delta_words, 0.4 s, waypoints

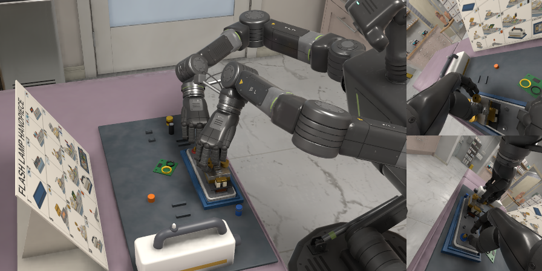R 24 899 1148, 3 97 -26, 12 -26 -96, 0, tips 16 38 123, 16 57 124, 6 44 73, -10 40 65, -22 39 59. L 43 848 1027, 0 100 0, 51 0 86, 23, tips 15 -28 124, 24 -66 125, 6 -66 125, -10 -40 66, -22 -39 60. Camera 950, 2 60 80, 100 -3 0

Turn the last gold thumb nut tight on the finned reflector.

R down 6 near 1 tipaway 0 open 3t499493502i500503501m500500500r500500500l501500500 L left 1 down 1 tipaway 0 open 1t500501500i500500500m500499500r500500500l501500500
